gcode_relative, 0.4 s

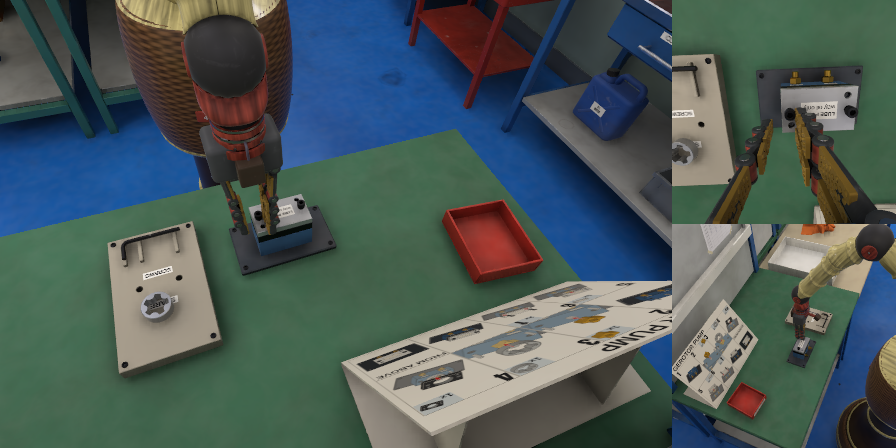R 551 111 99, -1 1 -100, -27 96 1, 27. Base. Camera 954 165 619, -59 11 -80, 11 99 5

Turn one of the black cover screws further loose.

G91 G1 X-28.5 Y-8.0 Z-1.5 A0.0 B0.0 C0.0 S25.7
M100 (base) 0.3 0.0 0.0
